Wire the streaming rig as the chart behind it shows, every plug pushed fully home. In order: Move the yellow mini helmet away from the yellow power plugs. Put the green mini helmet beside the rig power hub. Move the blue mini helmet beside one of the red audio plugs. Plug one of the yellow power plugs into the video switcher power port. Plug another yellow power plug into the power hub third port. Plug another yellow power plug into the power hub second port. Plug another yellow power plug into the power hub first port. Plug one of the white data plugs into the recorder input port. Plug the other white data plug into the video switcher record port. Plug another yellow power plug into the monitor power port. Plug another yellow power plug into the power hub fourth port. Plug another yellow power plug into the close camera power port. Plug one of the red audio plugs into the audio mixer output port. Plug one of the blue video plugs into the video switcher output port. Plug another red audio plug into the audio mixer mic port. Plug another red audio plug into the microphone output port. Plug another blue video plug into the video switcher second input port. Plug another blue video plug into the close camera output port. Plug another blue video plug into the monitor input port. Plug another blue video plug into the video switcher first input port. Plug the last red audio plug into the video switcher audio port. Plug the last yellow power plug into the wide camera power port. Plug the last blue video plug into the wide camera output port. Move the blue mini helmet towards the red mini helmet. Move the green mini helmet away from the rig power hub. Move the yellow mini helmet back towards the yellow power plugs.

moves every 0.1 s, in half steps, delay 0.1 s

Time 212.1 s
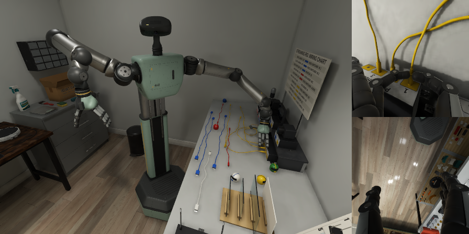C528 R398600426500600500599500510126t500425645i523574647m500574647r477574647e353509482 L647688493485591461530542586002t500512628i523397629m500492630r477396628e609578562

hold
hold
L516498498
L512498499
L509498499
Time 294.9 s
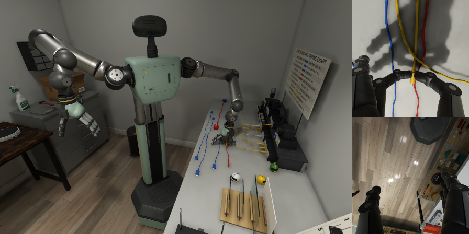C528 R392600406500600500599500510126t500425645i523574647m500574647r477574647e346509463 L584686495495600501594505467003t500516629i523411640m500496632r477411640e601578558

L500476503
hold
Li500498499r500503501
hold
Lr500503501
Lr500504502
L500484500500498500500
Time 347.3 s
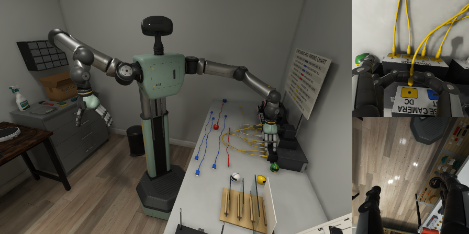C528 R399600428500600500600500510126t500425645i523574647m500574647r477574647e354509484 L647668473511599493531503595002t500513627i523420644m500493630r477422645e609570541

L514498495t500491495i500503501m500516490
L510498497t500492496m500514491
L507498500t500493496m500513492r500499500
L507498500m500512492
L504500499t500493496i500499500m500511493
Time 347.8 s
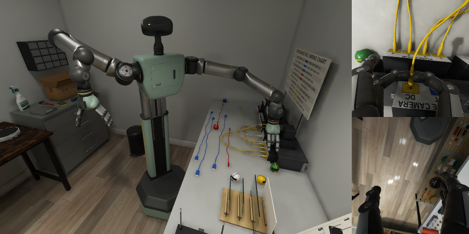C528 R399600427500600500600500510126t500425645i523574647m500574647r477574647e354509484 L650667472510599492531504595003t500514628i523424646m500493631r477423645e609570538

L504500499t500494496m500510493
L506500501
Lt500494497m500510494r500501500
L504498502
hold
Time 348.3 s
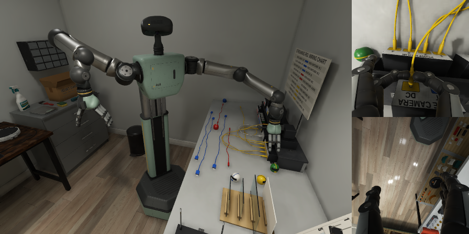C528 R399600427500600500600500510126t500425645i523574647m500574647r477574647e354509484 L652668471510599492531504595004t500514628i523422646m500493631r477421645e608570536

Lm500509494
hold
hold
L503498500499500496500
L506496501499500491500
L504494502497500490500
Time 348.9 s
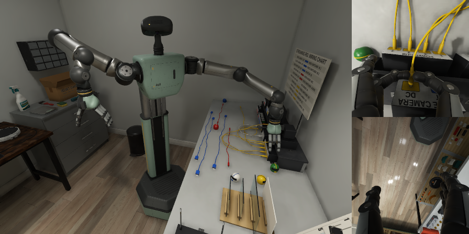C528 R399600427500600500600500510126t500425645i523574647m500574647r477574647e354509484 L652668471512599492532504595004t500514628i523422646m500492631r477422645e608570537

L504492502496500488500
L503492500496498488500
L504492499496498488500
L504492499496500491500
L503494500497500492500
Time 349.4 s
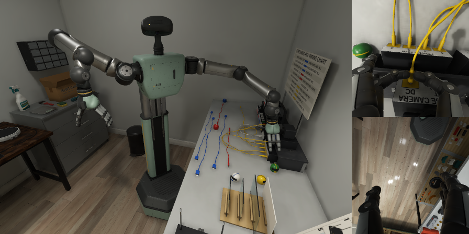C528 R399600428500600500600500510126t500425645i523574647m500574647r477574647e354509484 L652666471522597490531503595004t500514629i523422646m500492631r477422645e610570543

hold
L503496500
hold
hold
L506494501t500489493i500496498m500518488r500496498
L509494499t500482487m500527477
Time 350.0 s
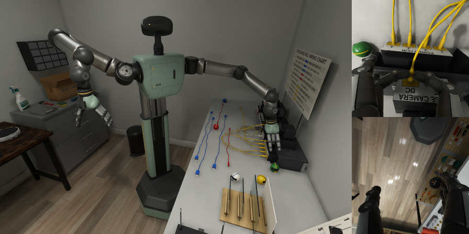C528 R399600427500600500600500510126t500425645i523574647m500574647r477574647e354509484 L652666471525596489531503595004t500514629i523422646m500492631r477422645e610569544

L512494499t500479483i500497498m500531470r500498499
L513494498t500477483i500501500m500533470r500501501
L515494497m500533469r500502501
L519494496i500502501r500502501
L519496496t500478482r500502501
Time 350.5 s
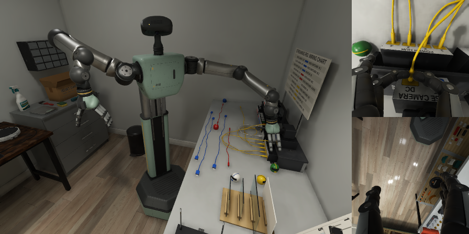C528 R399600428500600500600500510126t500425645i523574647m500574647r477574647e354509484 L653666471524596489532503595004t500513629i523420644m500492632r477420644e610570543

L516496498
L513496498
hold
L509496499
L507498500
hold
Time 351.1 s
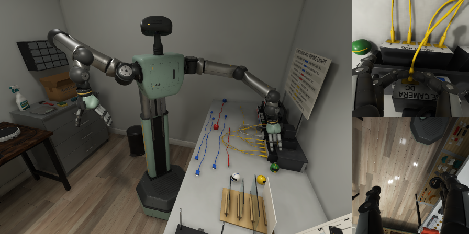C528 R399600427500600500600500510126t500425645i523574647m500574647r477574647e354509484 L654666471524596489531503595004t500513629i523422645m500492632r477422645e610570543

hold
L507498500
hold
Lt500483487m500528477
L503498500t500494496m500511494
L501498502500500500500t500501500m500501500
Lm500499500
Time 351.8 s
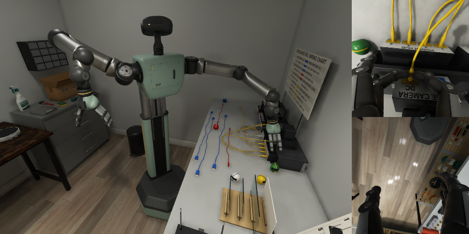C528 R399600427500600500600500510126t500425645i523574647m500574647r477574647e354509484 L654666471525596489531503595004t500513629i523422645m500492632r477422645e610570543

Lt500501500
L500498503t500501500m500499500
L497494502t500503500m500497500
L491474504t500507500i500492496m500492499r500492496
L481452508t500509500i500485491m500489499r500486492
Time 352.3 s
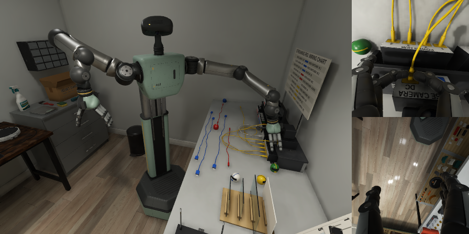C528 R399600427500600500600500510126t500425645i523574647m500574647r477574647e354509484 L654665471524596489531503595009t500516629i523421645m500489632r477422645e610569543

L459442515t500506500i500481488m500491499r500483490
L437446526500502500500t500503500i500485490m500496499r500487491e509472543
L430456543500504500500i500489492r500489492e508476559
L430470560501506502500r500492494e505482573
L438482574501508504500t500499500i500497497r500494495
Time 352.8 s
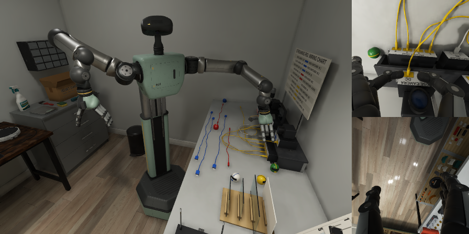C528 R399600427500600500600500510126t500425645i523574647m500574647r477574647e354509484 L640652478525596488533503594024t500522629i523400631m500480630r477402633e612563556

L448490585501510504500i500498498
L454498587501518504500
L460500585501526504500r500497497
L466500576502530506500r500496496
L473500561502530506500r500496496
